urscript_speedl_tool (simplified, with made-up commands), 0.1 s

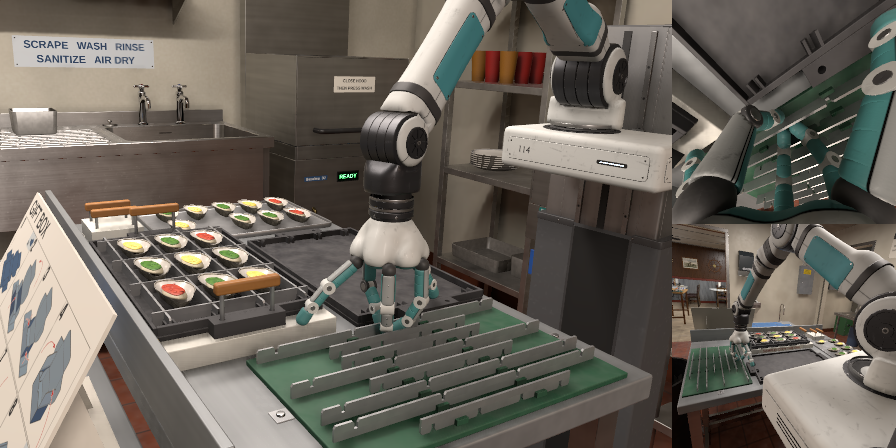R 82 361 815, 1 100 -3, 52 -3 -86, 13, tips 0 -13 146, 111 -36 129, 9 12 146, -10 13 147, -112 -36 129. Base. Camera 377, 1 26 96, 100 -3 0

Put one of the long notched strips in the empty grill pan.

speedl(in_tool([0.000, 0.000, 0.000, 0.00, 0.00, 0.00]), a=5)
rq_move(255)
set_thumb([0.000, 0.000, 0.000])
set_index([0.000, 0.000, 0.000])
set_middle([-0.007, -0.010, -0.004])
set_ring([0.009, -0.009, -0.020])
set_little([0.023, 0.000, 0.011])
set_base([0.000, 0.000, 0.00])
